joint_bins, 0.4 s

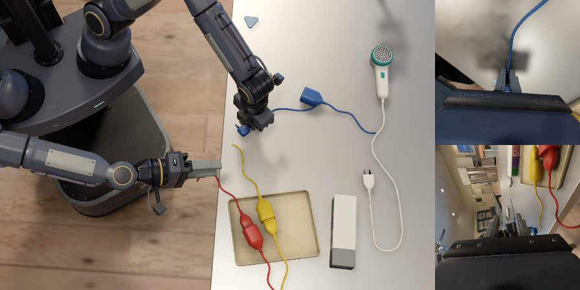R joints -14 59 25 75 63 18 -22, 592 231 160, 32 90 -29, -9 -28 -96, 35. L joints 21 32 0 86 -21 57 90, 485 404 15, 0 -1 -100, 98 18 0, 8. Torso joints 470. Camera 997 73 1401, -34 15 -93, 49 87 -4

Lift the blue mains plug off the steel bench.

128 128 128 128 128 128 128 81 126 123 128 126 129 134 127 1 128
